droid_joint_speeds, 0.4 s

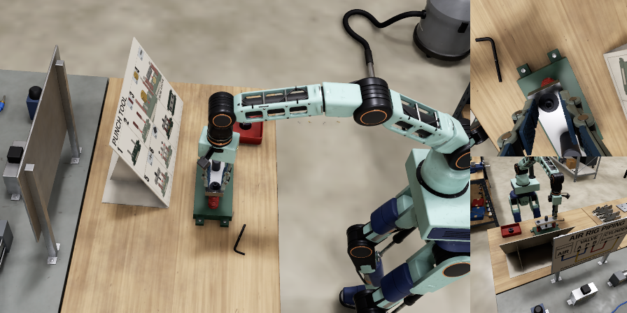R joints -11 52 -13 51 10 77 103, 679 62 1042, 0 0 -100, 98 -21 0, 32. Torso joints 398. Base. Camera 739 1086 2410, -6 -63 -77, -100 0 8

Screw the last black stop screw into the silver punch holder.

[0.15, -0.04, 0.36, 0.03, -0.30, -0.04, -1.89, 0.77, 0.000, 0.000, 0.000, 0.000]
